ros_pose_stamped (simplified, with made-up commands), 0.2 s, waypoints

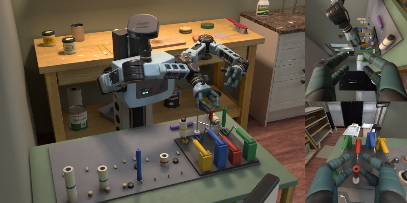R 521 63 162, 88 -12 -47, -13 -99 0, 23, tips 18 -20 131, 19 20 131, -19 14 128, -19 -14 128. L 363 310 177, 49 -87 -1, -2 0 -100, 34, tips 18 26 131, 19 -25 130, -19 -25 131, -19 25 131. Base. Camera 1610 -910 950, -76 46 -46, 53 85 -1
right_pose: {position: {x: 0.5208, y: 0.0628, z: 0.1616}, orientation: {x: 0.855, y: -0.058, z: 0.514, w: 0.034}}
right_gripper: {position: 0.0234}
right_thumb: {thumb_x: 0.0185, thumb_y: -0.0196, thumb_z: 0.1309}
right_index: {index_x: 0.0186, index_y: 0.0200, index_z: 0.1310}
right_middle: {middle_x: -0.0186, middle_y: 0.0142, middle_z: 0.1284}
right_ring: {ring_x: -0.0186, ring_y: -0.0140, ring_z: 0.1281}
left_pose: {position: {x: 0.3633, y: 0.3100, z: 0.1769}, orientation: {x: -0.186, y: 0.685, z: -0.682, w: 0.175}}
left_gripper: {position: 0.0345}
left_thumb: {thumb_x: 0.0184, thumb_y: 0.0258, thumb_z: 0.1306}
left_index: {index_x: 0.0186, index_y: -0.0249, index_z: 0.1304}
left_middle: {middle_x: -0.0186, middle_y: -0.0253, middle_z: 0.1307}
left_ring: {ring_x: -0.0186, ring_y: 0.0254, ring_z: 0.1306}
base: {forward: 0.0000, left: 0.0000, turn_left: 0.000}

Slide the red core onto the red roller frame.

right_pose: {position: {x: 0.5208, y: 0.0628, z: 0.1590}, orientation: {x: 0.855, y: -0.058, z: 0.514, w: 0.034}}
right_gripper: {position: 0.0238}
right_thumb: {thumb_x: 0.0185, thumb_y: -0.0196, thumb_z: 0.1310}
right_index: {index_x: 0.0186, index_y: 0.0201, index_z: 0.1310}
right_middle: {middle_x: -0.0186, middle_y: 0.0022, middle_z: 0.1236}
right_ring: {ring_x: -0.0186, ring_y: -0.0020, ring_z: 0.1225}
left_pose: {position: {x: 0.3632, y: 0.3100, z: 0.1769}, orientation: {x: -0.186, y: 0.685, z: -0.682, w: 0.175}}
left_gripper: {position: 0.0352}
left_thumb: {thumb_x: 0.0184, thumb_y: 0.0259, thumb_z: 0.1306}
left_index: {index_x: 0.0186, index_y: -0.0250, index_z: 0.1304}
left_middle: {middle_x: -0.0186, middle_y: -0.0254, middle_z: 0.1307}
left_ring: {ring_x: -0.0186, ring_y: 0.0255, ring_z: 0.1305}
